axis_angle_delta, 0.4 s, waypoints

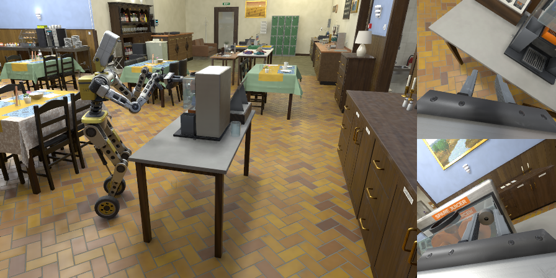R 656 -173 451, 92 -39 1, -37 -89 -26, 31. L 481 289 286, 64 0 -77, -1 -100 0, 39. Base. Camera 601 -2385 856, 11 92 -38, 99 -12 0

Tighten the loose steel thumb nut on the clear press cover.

right position: 0.0 0.1 0.0; rotation: 0.92 -0.39 0.00 52.0; gripper: 0.0
left position: 0.0 0.0 0.0
base: 0.0 0.0 0.0
